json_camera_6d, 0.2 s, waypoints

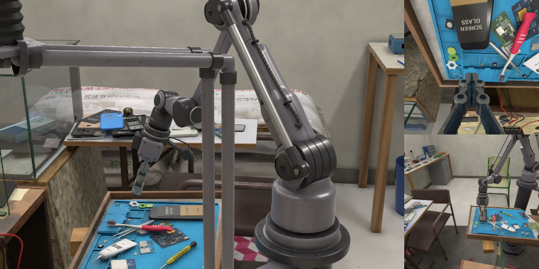R -159 131 1444, -32 88 34, -7 34 -94, 0. Camera 697, -1 -94 -34
{"arm": {"position": [-0.159, 0.131, 1.444], "rotation": [0.944, 0.328, 0.047, -0.072, 0.339, -0.938], "gripper": 0.000}}

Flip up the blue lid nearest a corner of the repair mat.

{"arm": {"position": [-0.157, 0.148, 1.450], "rotation": [0.946, 0.323, 0.029, -0.089, 0.344, -0.935], "gripper": 0.000}}
